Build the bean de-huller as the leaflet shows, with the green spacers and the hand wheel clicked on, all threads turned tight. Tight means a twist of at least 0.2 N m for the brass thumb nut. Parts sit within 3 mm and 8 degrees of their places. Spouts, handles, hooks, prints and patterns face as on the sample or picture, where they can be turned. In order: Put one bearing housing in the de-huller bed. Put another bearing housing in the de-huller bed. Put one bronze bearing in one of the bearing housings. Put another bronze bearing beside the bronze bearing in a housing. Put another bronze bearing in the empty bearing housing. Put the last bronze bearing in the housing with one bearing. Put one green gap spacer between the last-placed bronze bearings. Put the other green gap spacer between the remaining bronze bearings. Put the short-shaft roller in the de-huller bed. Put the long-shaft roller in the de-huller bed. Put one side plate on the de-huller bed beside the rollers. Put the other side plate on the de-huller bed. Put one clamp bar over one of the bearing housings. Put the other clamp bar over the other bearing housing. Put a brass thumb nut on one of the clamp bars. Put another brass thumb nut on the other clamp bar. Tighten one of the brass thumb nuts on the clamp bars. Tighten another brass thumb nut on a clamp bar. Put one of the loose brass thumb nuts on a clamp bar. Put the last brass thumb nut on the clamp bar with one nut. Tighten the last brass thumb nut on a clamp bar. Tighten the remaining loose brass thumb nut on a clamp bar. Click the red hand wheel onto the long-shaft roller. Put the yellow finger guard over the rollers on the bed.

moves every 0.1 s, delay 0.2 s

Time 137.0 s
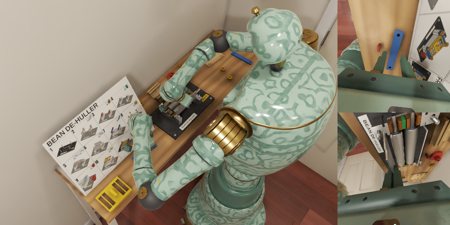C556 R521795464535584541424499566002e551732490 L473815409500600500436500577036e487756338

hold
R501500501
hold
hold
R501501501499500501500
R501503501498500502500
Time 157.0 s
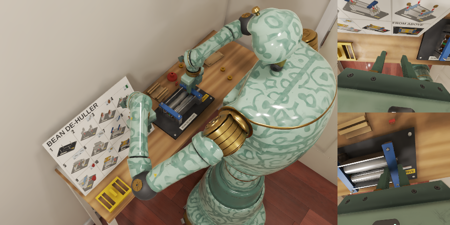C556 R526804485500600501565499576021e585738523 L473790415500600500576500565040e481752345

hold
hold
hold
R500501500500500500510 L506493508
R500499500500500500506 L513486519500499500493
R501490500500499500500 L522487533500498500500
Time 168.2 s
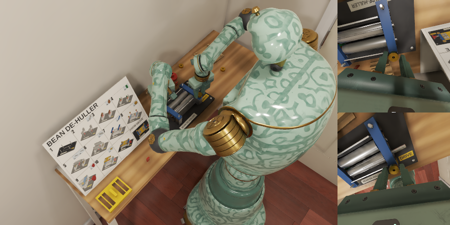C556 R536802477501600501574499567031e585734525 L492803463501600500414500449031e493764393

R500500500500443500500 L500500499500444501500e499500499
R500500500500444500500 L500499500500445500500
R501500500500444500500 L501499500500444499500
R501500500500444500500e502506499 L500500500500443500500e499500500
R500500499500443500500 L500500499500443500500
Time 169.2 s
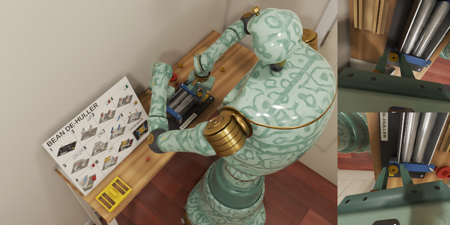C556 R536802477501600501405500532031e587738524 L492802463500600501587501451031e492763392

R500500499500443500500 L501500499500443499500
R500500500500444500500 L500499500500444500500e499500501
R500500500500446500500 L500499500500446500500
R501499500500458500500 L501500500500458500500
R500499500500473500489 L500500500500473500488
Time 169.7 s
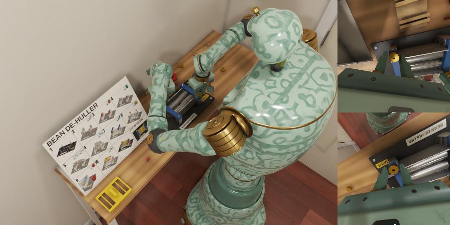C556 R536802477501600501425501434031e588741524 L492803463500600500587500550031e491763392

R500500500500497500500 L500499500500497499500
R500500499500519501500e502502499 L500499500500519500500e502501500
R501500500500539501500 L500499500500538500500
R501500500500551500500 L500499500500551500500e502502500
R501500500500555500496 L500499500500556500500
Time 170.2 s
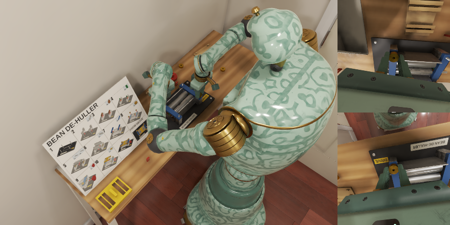C556 R536802477500600501433501426023e589741523 L492803463500600500580500560023e491763392

R501500500500556500500 L500499500500556500500
R500500500500556500500 L500499500500556500500e502502500
R500500500500556500500 L500499500500556500500
R500500500500557500500 L500499500500556500500
R500500500500557500500 L500499500501557500500e502501500
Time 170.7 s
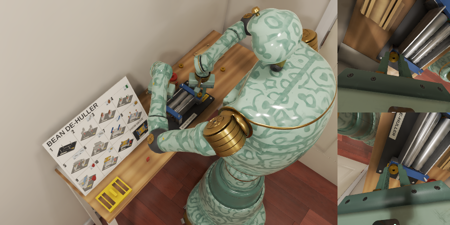C556 R536802477500600501402500518023e588740524 L492803463500600500593500463023e492763392

R500500500500556500500 L500499500501557500500
R500500500500557500500 L500499500500557500500
R500500500500557500500 L500499500500556500500e501501500
R500500500500556500500 L500499500501556500500
R500500500500556500500e500499500 L500499500501556500500
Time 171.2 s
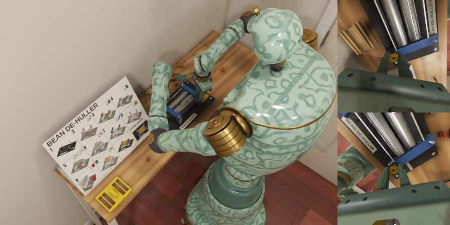C556 R536802477501600501467499594023e587737525 L492803463501600500514500401023e492764392

R500500500500557500500 L500499500500557500500
R500500500500557500500 L500499500500557500500e502502500
R500500500500556500500 L500499500501557500500
R500500501501557500500 L500499500501557500500
R500500501501553500500 L500499500501553500500e501501500
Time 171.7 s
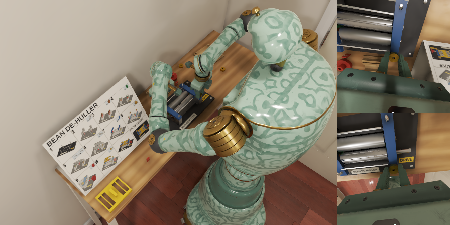C556 R536802476501600500565499576023e586736525 L492803463500600500422500438023e493764392

R500500501500533500500 L500499500500533500500
hold
R500500501501502500500 L500499500500502500500
hold
hold
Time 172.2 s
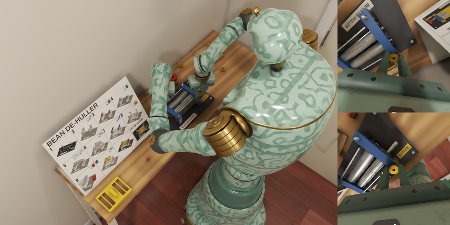C556 R536802476501600500597499525023e585734525 L492803463500600500400500494023e494765392

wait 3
L500498500
hold
hold
R500500501500497500510 L500498500500497500510
R500500501500491500508 L500498500500491500508
R501500500500472500500 L500498500500473500500
R501499499500454500500 L501500500500454500500e500500500
R500499499500445500500 L501500499500446500500
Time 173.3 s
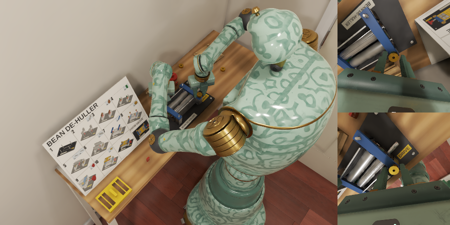C556 R536802477501600501595499530031e585734525 L492802463500600500401500489031e493764392

R500500500500444500500e503507498 L501500499500444500500e500500500
R500500500500444500500 L500499500500444500500
R501500500500444500500 L500500500500443500500
R500499500500443500500 L500500500500443500500e500500500
R500499499500444500500 L500500499500444500500
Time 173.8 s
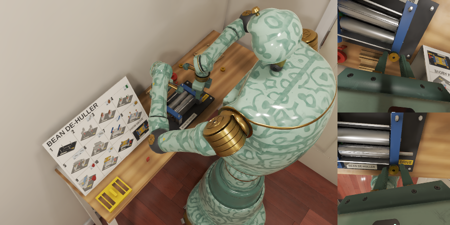C556 R536802477501600501531499595031e586736525 L492802463500600500451500413031e493764392

R500500499500444500500 L501499499500444499500
R501500500500444500500 L500499500500444499500e499499500
R501500500500443500500e503506499 L500500500499444500500
R500499500500444500500 L501500500499444500500
R500499500500445500500 L501499500500444500500
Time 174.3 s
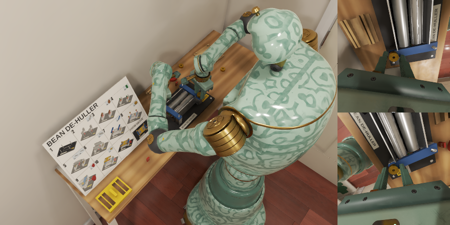C556 R536802477501600501433500575031e587738524 L492802463500600501551500414031e492763392

R500499500500444500500 L500499499500444500500e499499499
R500500499500444500500 L500499499500444500500
R500500500500443500500e503506498 L501499500500443500500e500500500
R500500500500443500500 L500499500500443500500
R501500500500446500500 L500500500500446500500
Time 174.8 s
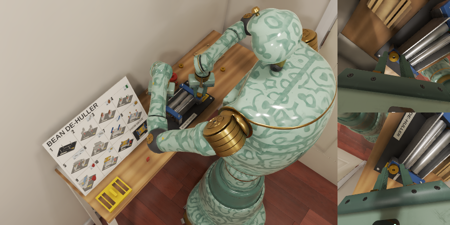C556 R536802477501600501402501481031e588740524 L492802463500600500600500500031e491763392

R500499499500457500500 L500500500500457500500e499499500
R500499499500473500488 L501499500500473500488
R500499500500497500500 L501499499500497500500
R501500500500519501500 L500499499500519500500
R501500500500539501500 L500500500500539500500e502502500
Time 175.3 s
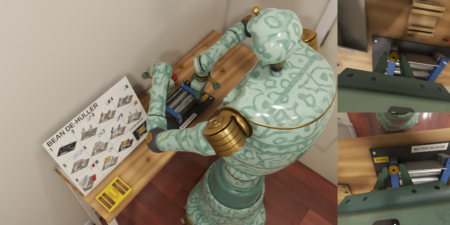C556 R536802477501600501449501414023e589741523 L492802463500600500567500574026e491762392

R501500500500551500500 L500500500500551500500
R500500500500556500500 L500500500500556500500e503502500
R500500500500557500500 L500500499500557500500
R500500500500557500500 L500500499500556500500
R500500500500557500500e499499500 L500500500500557500500e502502500
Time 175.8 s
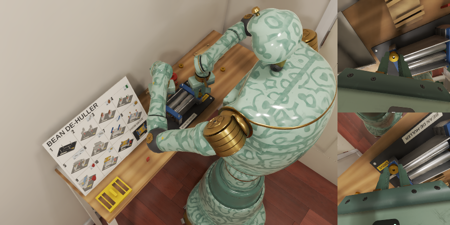C556 R536802477500600501406500467023e588740524 L492802463500600500599500514023e491763392

R500500500500556500500 L500500500500556500500
R500500500500557500500 L500500500500557500500e502502501
R500500500500556500500 L500500500500557500500
R500500500500556500500 L500500500500556500500e502502500
R500500500500556500500 L500500500500556500500
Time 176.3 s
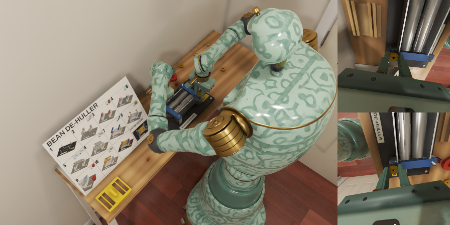C556 R536802477501600501425500566023e587738524 L492802463500600500561500421023e492763392

R500500500500556500500 L500500500500556500500e502502500
R500500500500556500500 L500500500500556500500
R500500500500557500500 L500499500500557500500
R500500500500556500500 L500499500500556500500e503502500
R500500500500557500500 L500500500501557500500
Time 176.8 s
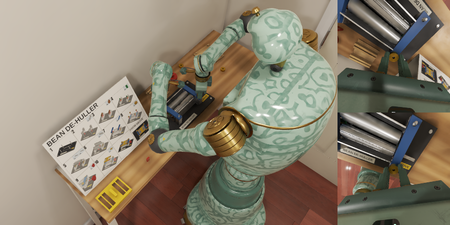C556 R536802476501600501519499598023e586736525 L492802463500600500463500407023e493764392

R500500500501557500500 L500500500501557500500
R500500501501552500500 L500500500500552500500
R500500501500534500500e501501500 L500500500500534500500e502501501
R500500501500513500500 L500499500500513500500
hold
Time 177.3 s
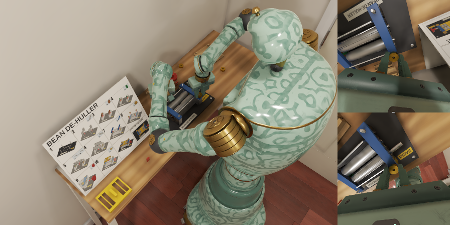C556 R536802476501600501593499536023e585734525 L492802463500600500401500483023e493764392

hold
R500500501500497500510 L500499500500497500510
R500500501500490500508 L500499500500490500508
R500500500500472500500 L500500500500472500500
R501499499500454500500 L500500500500455500500e500500500
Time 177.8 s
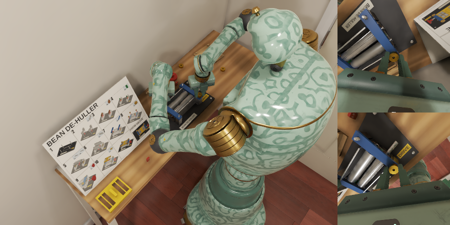C556 R536802477501600501597499526031e586734525 L492802463500600500400500493031e494765392

R501499499500445500500 L500500500500446500500
R500500500500444500500 L501500500500444500500
R500500500500444500500 L500499500500443500500e499499500
R500499500500443500500 L500499499500443500500
R501499499500444500500e502506499 L501500499500444500500
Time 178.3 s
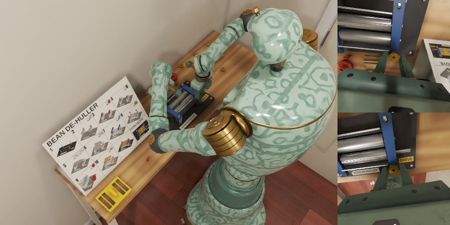C556 R536802477501600501550499586031e586735525 L492803463500600500434500425031e493764392

R501500499500444500500 L501500500500444500500
R500500500500444500500 L500500500500444499500e500500501
R500499501500444500500 L500499500500444499500
R500500500500443500500 L500500499499443500500
R500500499500444500500 L500499499499444500500e500499500
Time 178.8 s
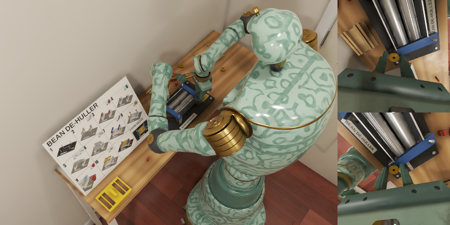C556 R536802477501600501451500587031e587738524 L492802463500600501531501405031e492764392

R500499499500444500500 L500499500500444500500
R500499500500444500500e503506498 L501500500500444500500
R501500500500444500500 L500500499500443500500
R500500500500443500500 L500499500500443500500e499500500
R500500499500444500500 L501499500500444500500
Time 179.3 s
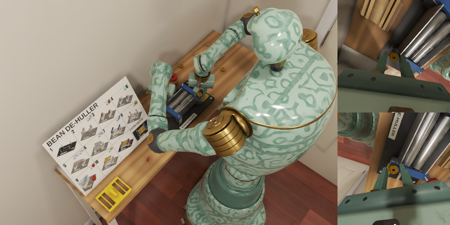C556 R536802477501600501400501501031e588740524 L492802463500600500598500479031e492763392

R500500500500446500500 L501500500500446499500
R500499500500457501500 L500499500500458500500
R500499500500473501488 L500499500500473500488e501501500
R501499500500497500500 L501500499500497500500
R501500500500519500500 L501500499500519500500
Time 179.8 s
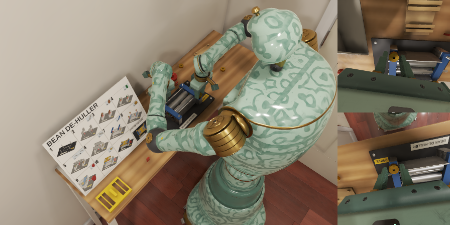C556 R536802477500600501442501418031e589741523 L492802463500600500573500569031e490762392

R501500500500539500500 L501500499500539500500
R501500500500551500500 L500500499500551500500e502502500
R501500500500556500500 L500500499500557500500
R501500500500556500500e499499500 L500500499500558500500
R501500500500557500500 L500500499500558500500
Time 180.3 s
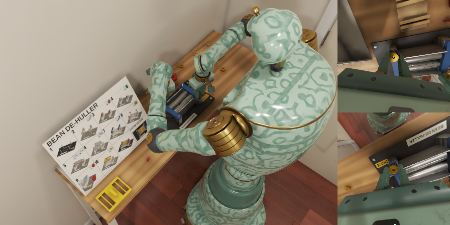C556 R536802477500600501414501448023e588740524 L492802463500600500594500535023e491763392

R500500500500556500500 L500500499500557500500e503501500
R500500500500557500500 L500500499500557500500
R500500500500557500500 L500500499500557501500
R500500500500556500500 L499500499500557501500e502502500
R500500500500557500500 L499500499500558500500
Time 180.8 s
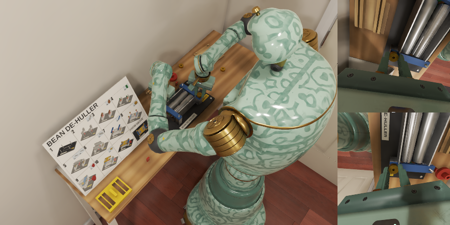C556 R536802477500600501412500548023e588739524 L492802463501600500577500436023e492763392

R500500500500556500500 L499500500500556500500
R500500500500557500500 L499500500500557500500e502502500
R500500500500556500500 L499500500501556500500
R500500500500556500500 L499500500501556500500
R500500500500557500500e499499500 L499500500501557501500e502502500
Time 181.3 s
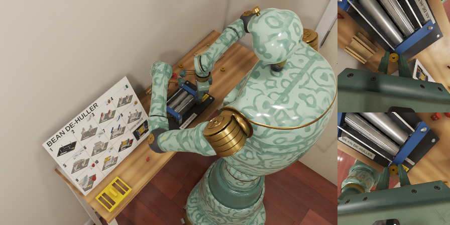C556 R536802476501600501498499600023e587736525 L492802463501600500483500402023e493764392

R500500500500557500500 L499500500501556501500
R500500501500557500500 L499500500500557500500
R500500501500553500500 L499500500500553500500e502501501
R500500501501533500500 L500500501500533500500
R500500501501513500500
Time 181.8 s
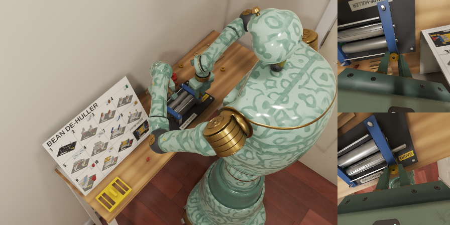C556 R536802476501600500586499552023e586735525 L492802463500600500406500466023e493764392

L500500501501502500500
hold
hold
R500500501500497500510 L500500501500497500510
R500500501500491500508 L500500501500490500508
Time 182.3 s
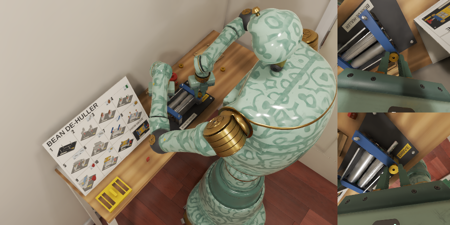C556 R536802476501600501597499524023e585734525 L492802463501600500400501495023e494765392

R500500500500472500500 L500500501500472500500
R501499499500454500500 L500499499500454501500
R501499499500445500500e502505499 L500499499500445501500e500500499
R500500500500444500500 L501500500500444500500
R500500500500443500500 L501500500500444500500
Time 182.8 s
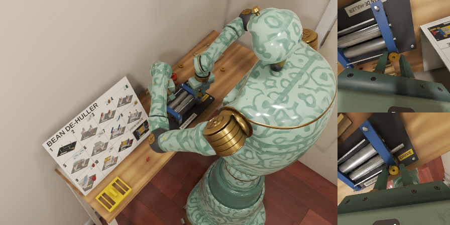C556 R536802477501600501581499559031e586734525 L492803463500600500409500458031e493764392

R500499500500444500500 L500499500500444500500e499500500
R500499499500443500500 L500499499500443500500
R500500500500443500500e502506498 L501500499500443500500
R500500500500444500500 L500500500500443500500
R501500500500444500500 L500500500500443499500e501500500
